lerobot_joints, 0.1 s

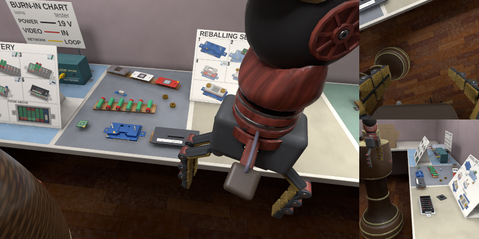R joints 60 12 31 101 0 36 -60, 289 -441 249, 0 0 -100, 0 -100 0, 132. Torso joints 356. Base. Camera 107 -423 569, 67 28 -69, 41 -91 2
{"j1.pos": 59.6, "j2.pos": 12.4, "j3.pos": 31.1, "j4.pos": 100.6, "j5.pos": 0.0, "j6.pos": 35.8, "j7.pos": -59.7, "grip.pos": 100, "t1.pos": 356.4, "forward.pos": 0.0, "left.pos": 0.0, "turn_left.pos": 0.0}

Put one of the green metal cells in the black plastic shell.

{"j1.pos": 59.7, "j2.pos": 12.2, "j3.pos": 31.2, "j4.pos": 100.9, "j5.pos": 0.0, "j6.pos": 35.7, "j7.pos": -59.7, "grip.pos": 100, "t1.pos": 356.4, "forward.pos": 32.5, "left.pos": -45.4, "turn_left.pos": 0.0}
